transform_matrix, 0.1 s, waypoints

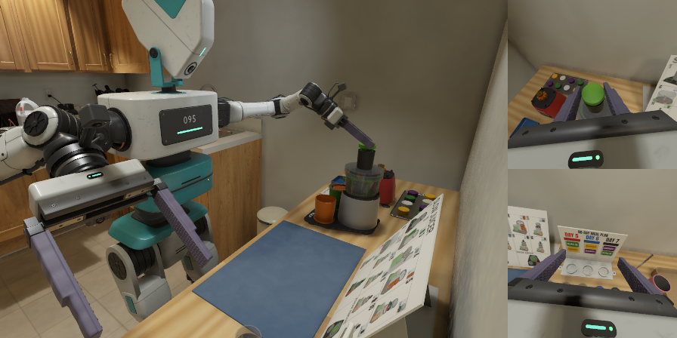R 518 -422 303, 82 -7 -57, -9 -100 0, 128. L 569 414 311, 75 27 -60, 35 -94 1, 54. Base. Camera 750 -573 531, -52 79 -33, 83 55 1
right matrix: 0.569 -0.089 0.817 0.518 -0.051 -0.996 -0.073 -0.422 0.821 -0.001 -0.571 0.303; gripper: 0.128
left matrix: 0.559 0.348 0.753 0.569 0.216 -0.937 0.273 0.414 0.800 0.010 -0.599 0.311; gripper: 0.054
base: 0.000 0.000 0.000

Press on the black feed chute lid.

right matrix: 0.571 -0.077 0.817 0.518 -0.041 -0.997 -0.065 -0.421 0.820 0.004 -0.572 0.303
left matrix: 0.558 0.349 0.753 0.570 0.215 -0.937 0.275 0.413 0.802 0.008 -0.598 0.300; gripper: 0.049
